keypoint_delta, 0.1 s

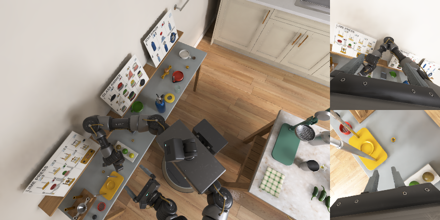R -465 1323 92, -35 91 -23, -55 0 84, 35. L -207 859 13, -75 18 64, 60 -20 77, 110. Base. Camera 2250, -6 92 38, 100 7 0

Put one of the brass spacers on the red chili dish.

R441515518500500499500500499 L501500499499500500499500500
